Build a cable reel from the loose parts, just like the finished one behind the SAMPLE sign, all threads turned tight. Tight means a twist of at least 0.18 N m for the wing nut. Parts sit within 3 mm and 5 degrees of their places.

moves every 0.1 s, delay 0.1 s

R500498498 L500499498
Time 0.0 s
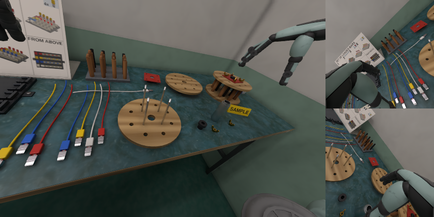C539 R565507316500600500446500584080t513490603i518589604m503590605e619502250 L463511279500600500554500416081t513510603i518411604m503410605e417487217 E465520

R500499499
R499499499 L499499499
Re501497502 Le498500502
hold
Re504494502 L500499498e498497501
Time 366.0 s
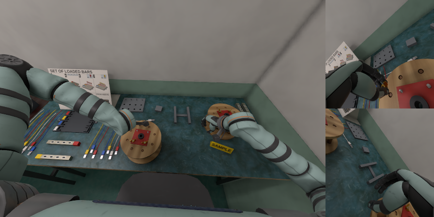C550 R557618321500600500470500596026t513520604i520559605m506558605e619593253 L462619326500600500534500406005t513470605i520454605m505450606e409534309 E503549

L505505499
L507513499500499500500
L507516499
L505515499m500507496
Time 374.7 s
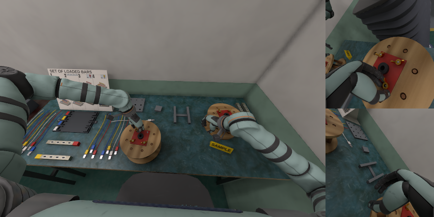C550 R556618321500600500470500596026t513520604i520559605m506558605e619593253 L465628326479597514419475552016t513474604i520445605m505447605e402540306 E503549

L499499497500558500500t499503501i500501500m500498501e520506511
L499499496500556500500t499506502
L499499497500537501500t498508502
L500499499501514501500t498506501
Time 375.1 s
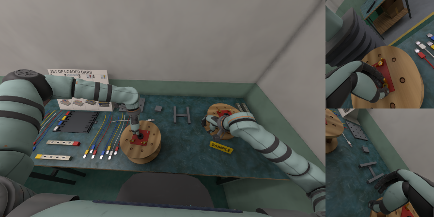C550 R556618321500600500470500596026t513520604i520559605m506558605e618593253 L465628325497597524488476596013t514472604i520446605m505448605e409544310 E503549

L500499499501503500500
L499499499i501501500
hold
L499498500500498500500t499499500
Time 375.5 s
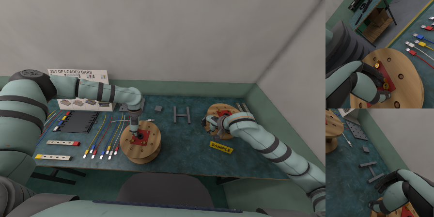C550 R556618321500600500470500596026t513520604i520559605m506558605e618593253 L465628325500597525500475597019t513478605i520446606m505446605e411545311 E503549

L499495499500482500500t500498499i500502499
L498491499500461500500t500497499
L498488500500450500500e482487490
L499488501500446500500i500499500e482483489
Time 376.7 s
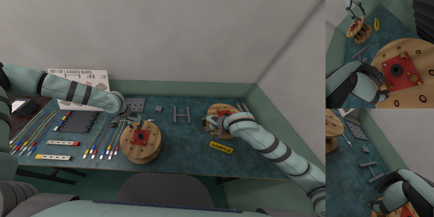C550 R556618321500600500470500596026t513520604i520559605m506558605e618593253 L464623325476597491410475465016t512475604i520446605m505446605e399529302 E503549

L497499501501444500500
L497498501501443500500
L498498499501444500500
L499499498501444500500e518503514
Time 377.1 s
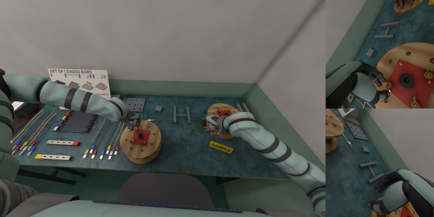C550 R557618321500600500470500596026t513520604i520559605m506558605e619593253 L463623325491597476466474410016t512475604i520446605m505446605e397535302 E503549

L499499498501444500500
L498499498500446500500
L499504498
L500513498500506501500
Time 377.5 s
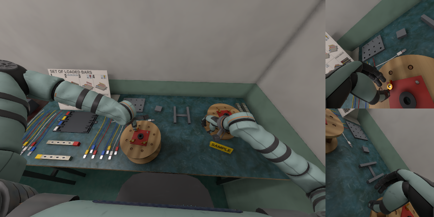C550 R556618321500600500470500596026t513520604i520559605m506558605e618593253 L463623325512597478544475414016t512475604i520446605m505446605e405536308 E503549

L500513499500533501500e489511495
L500505499500548500500e481503489
L500500499500555500500e480497487
L501499498500558500500
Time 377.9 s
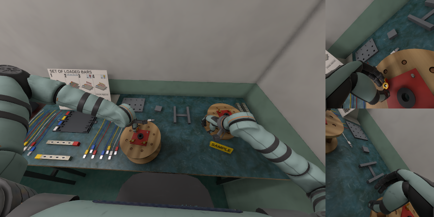C550 R556618321500600500470500596026t513520604i520559605m506558605e618593253 L463628325502597475510475404016t512475604i520446605m505446605e402539306 E503549

L502499498499558500500
L502499498499558500500i499502500
L502498498500555499500i499503500e511478504
L501498498500549499500i499504500
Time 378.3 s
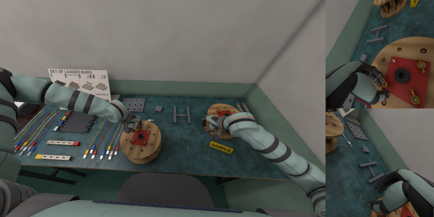C550 R556618321500600500470500596026t513520604i520559605m506558605e619593253 L464628325482597482432474431017t512475604i520444605m505446605e398535303 E503549

L501499499500546500500e506498504
L501499499500550501500e494522500
L500499497500556500500i500504499
L499499496499558499500
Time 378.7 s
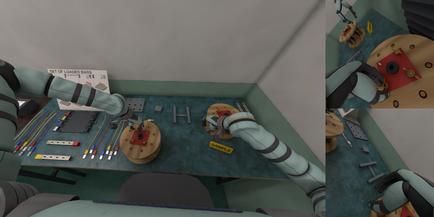C550 R556618321500600500470500596026t513520604i520559605m506558605e618593253 L464628326474597499404474495017t512475604i519446606m505446605e400534304 E503549

L499499496499559500500
L499499496500558500500
L499499497500558500500e518508511
L499499497500558500500i501503499
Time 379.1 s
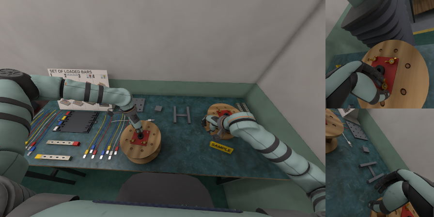C550 R556618321500600500470500596026t513520604i520559605m506558605e618593253 L464628325483597518435475572016t512475604i519447605m505446605e403542307 E503549

L499498496500550500500i501502499
L499494498500511500500
L500491500500470501500e491490495
L500489501500450500500e486486492
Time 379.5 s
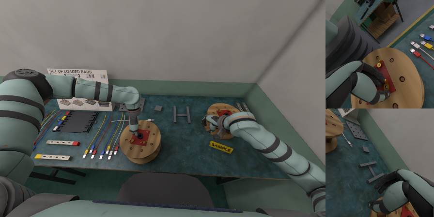C550 R556618321500600500470500596026t513520604i520559605m506558605e618593253 L464627324496597524485475596015t512475604i520448605m505446605e408543310 E503549

L500489501501445500500i500499500
L499493501500444500500i500498501
L500496501500444499500
L500498502501444500500e492481492
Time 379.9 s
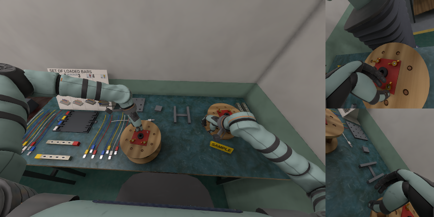C550 R556618321500600500470500596026t513520604i520559605m506558605e619593253 L465623325479597514421475556015t512475604i520448605m505446605e402537305 E503549

L499499501500445500500
L499499500500447499500
L499498500500450499500e496493496
L499498500500449500500e490510495
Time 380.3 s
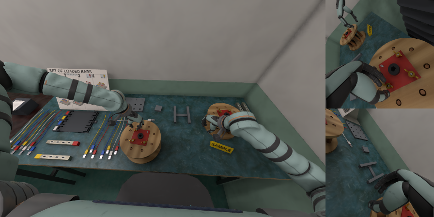C550 R556617321500600500470500596026t513520604i520559605m506558605e619593253 L464623325474597497404474488016t512475604i521447605m505446605e400528303 E503549

L497499500501446500500
L497500500501444499500
L497498500501444499500
L498499499501443500500
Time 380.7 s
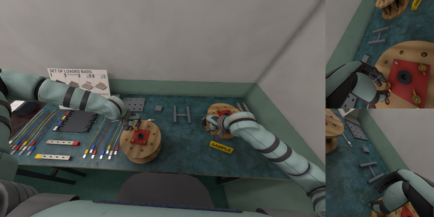C550 R556617321500600500470500596026t513520604i520559605m506558605e619593253 L464623325487597478449475418016t512475604i521447605m505446605e397534301 E503549

L499499498500444500500e520502513
L499498498500445500500
L499499498500447501500
L499506498500473501500
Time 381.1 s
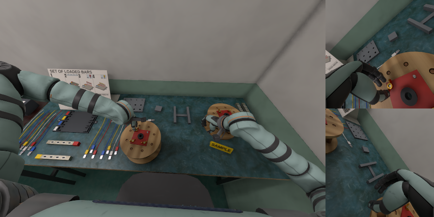C550 R556618321500600500470500596026t513520604i520559605m506558605e618593253 L463623325508597476528475407016t512475604i521447605m505446605e403536306 E503549

L500514499500509501500
L500512499500536500500
L500504498500550500500e479504488
L500500498500556500500e480496487
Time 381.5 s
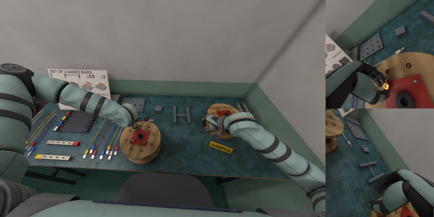C550 R556618321500600500470500596026t513520604i520559605m506558605e618593253 L463628325506597476527475407016t512475604i521447605m505446605e404539307 E503549

L501499498499557500500
L502498498499557500500i499501499
L502499498499558499500i499502499e503484499
L502499498500554499500i499503499
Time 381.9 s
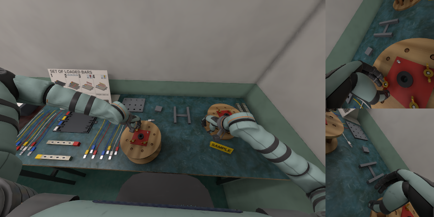C550 R557618321500600500470500596026t513520604i520559605m506558605e619594252 L463628325485597479447474419017t512475604i520444606m505446605e398537303 E503549

L502498498500548499500i500504499
L501498499500547500500e506498504
L500498499500550500500i500504499e495520500
L500499497500554500500
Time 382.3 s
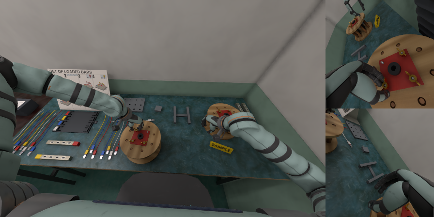C550 R556618321500600500470500596026t513520604i520559605m506558605e618593252 L464628325476597492408475470017t512475604i520445605m505446605e402530304 E503549

L499499496500556500500
L499498496499558500500i500504500
L500498497499558500500
L500499497500558500500e518510511
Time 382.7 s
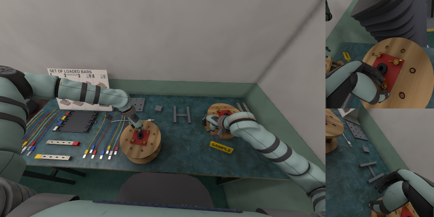C550 R556618321500600500470500596026t513520604i520559605m506558605e619593253 L464628325479597514421475556016t512475604i520446605m505446605e402540306 E503549

L499499496500558500500
L498499496500554500500i500503499
L498499497500533500500
hold
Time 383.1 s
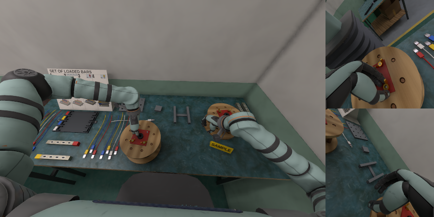C550 R556618321500600500470500596026t513520604i520559605m506558605e618593253 L465627325495597524481475595016t512475604i520447606m505446605e409544310 E503549

Li500501499
Lt500500501
Li500500499
L499497500500489501500i500499500
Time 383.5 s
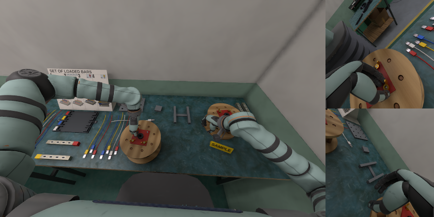C550 R556618321500600500470500596026t513520604i520559605m506558605e618593253 L465628324500597524499476597016t512475604i520448605m505446605e410544311 E503549

L499493501501468501500e492490496
L500489501501452500500e485488492
L500488501500446499500e483487490
L500491501500445499500
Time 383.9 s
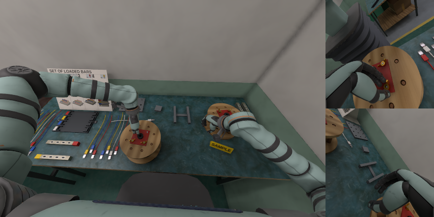C550 R556617321500600500470500596026t513520604i520559605m506558605e618593253 L464625325489597523460474588016t512475605i520447605m505446605e406541308 E503549

L500495501501445500500i500499500
L500498501500445500500
L499499501500444499500
L499498501501446499500e500477496
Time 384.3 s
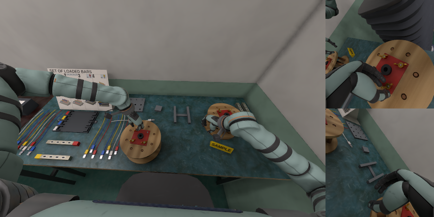C550 R556617321500600500470500596026t513520604i520559605m506558605e619593253 L464623325475597507408474528016t512475605i520447605m505446605e400535304 E503549

L499498500500449499500
L499498499500450499500e493502495
L499500499500447500500
L497499501501445500500
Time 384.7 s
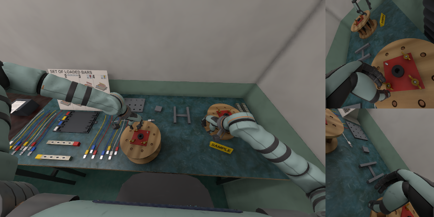C550 R556618321500600500470500596026t513520604i520559605m506558605e618594253 L464624325478597488415474454017t512475605i520446605m505446605e398530302 E503549

L497498501501444500500
L498498500501443500500
L498499499501443500500
L499499498501444500500
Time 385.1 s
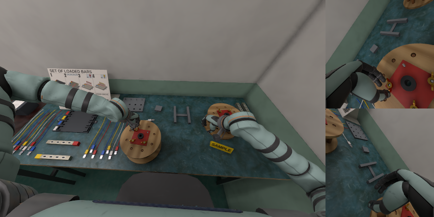C550 R557617321500600500470500596026t513520604i520559605m506558605e619593253 L463623325494597475478475406017t512475605i520446605m505446605e399535303 E503549

L499499497500445500500
L499501497500457500500
L499509498500491501500e508505505
L500514500500524501500e495511498
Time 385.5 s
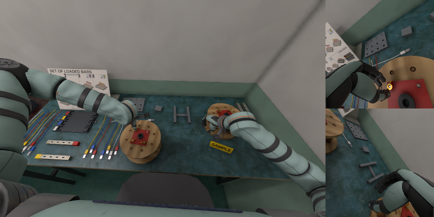C550 R556618321500600500470500596026t513520604i520559605m506558605e618593253 L463623325513597479549475417017t512475605i520446605m505446605e406536308 E503549

L500509499500544500500e483506491
L500503498500553499500
L501498499500557500500
L501498499500559500500
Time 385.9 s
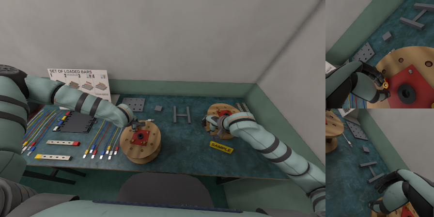C550 R556618321500600500470500596026t513520604i520559605m506558605e618593253 L463628325499597475498475403017t512475605i520446605m505446605e401538305 E503549

L502499498499559500500i500502500e497484496
L503499498499557500500
L502498498500551499500
L501498498500546499500i500504500e513488506
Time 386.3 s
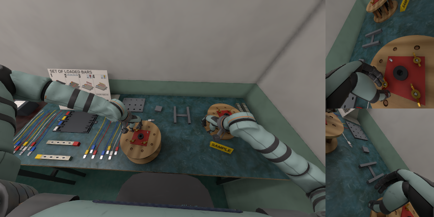C550 R557618321500600500470500596026t513520604i520559605m506558605e619594252 L463628325480597484424474440018t513475605i520444605m505446605e400533303 E503549

L501499498500548500500e500511502
L500499497500552501500i500504500
L499498496500556500500
L499499496499558499500
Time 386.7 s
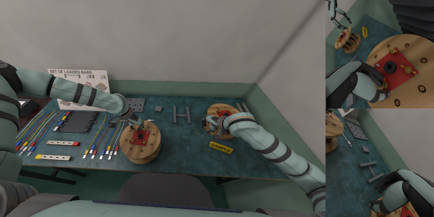C550 R556618321500600500470500596026t513520604i520559605m506558605e618594252 L463628326474597502404474506017t513475605i520446606m505446605e401534304 E503549

L500499496499558500500
L500499497500558500500i500503499
L499499497500558500500e519508511
L498499496500557500500
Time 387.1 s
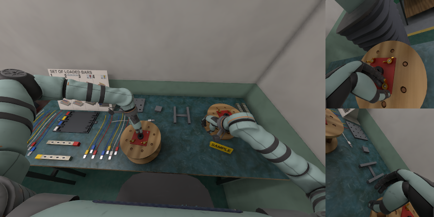C550 R556618321500600500470500596026t513520604i520559605m506558605e618594252 L464628325485597520443475579016t513475605i520447606m505446605e405543308 E503549

L498497497i500502499
L499492499500488501500i500501499
L500489501501458501500e487488493
L500489501501447500500e483485490
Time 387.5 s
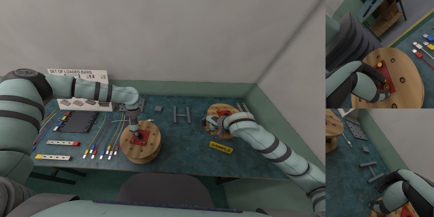C550 R556618321500600500470500596026t513520604i520559605m506558605e618594252 L464627325494597524477475594016t513475605i520448605m505446605e408543310 E503549

L500491501500444499500i500498500e481486488
L500495502500444499500i500498501e484486490
L499498502500444500500
L499498501500444500500
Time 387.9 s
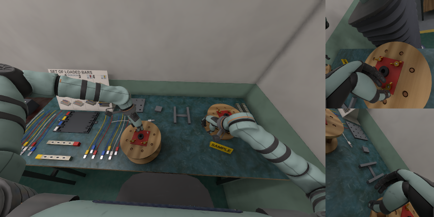C550 R556618321500600500470500596026t513520604i520559605m506558605e618594253 L465624325478597512415475547016t513476605i520447605m505446605e402537305 E503549

L500498501501447499500
L499499500501449499500
L499498499500450499500e492502495
L498498500500448500500
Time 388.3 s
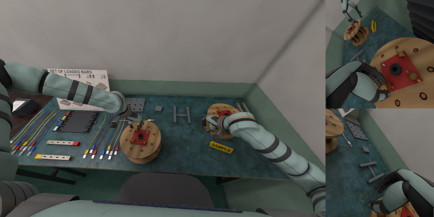C550 R556618321500600500470500596026t513520604i520559605m506558605e618593253 L464624326476597493408475470016t513476605i520447606m505446605e401528303 E503549

L496499501500445500500
L497499500501444499500
L498499500501443500500
L499499499501443500500
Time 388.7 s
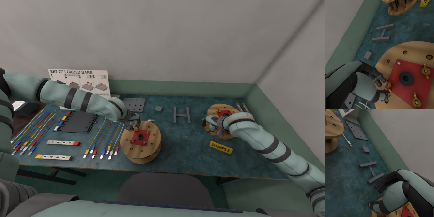C550 R556618321500600500470500596026t513520604i520559605m506558605e618594253 L463624325486597478449474418016t513476605i520447606m505446605e397535302 E503549

L499499498501444500500e520502515
L499498497500445500500
L498501497500457500500
L499509498500491501500
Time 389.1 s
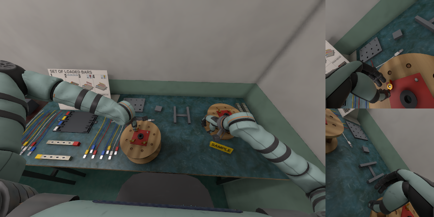C550 R556618321500600500470500596026t513520604i520559605m506558605e618594253 L463624325510597477537475411016t513475605i520447606m505446605e405536307 E503549

L500514499500524501500
L500509499500544500500e484507491
L500502498499553500500e481499488
L501499498500557500500
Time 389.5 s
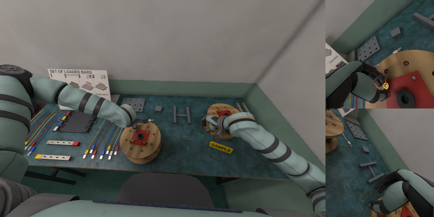C550 R556618321500600500470500596026t513520604i520559605m506558605e618594252 L463628325504597476518475405016t513476605i520447606m505446605e403539307 E503549

L502499499500558500500t500499499
L502499498499558500500e501480498
L502499498499557500500i500502499e509477503
L502498498500552499500i500503499
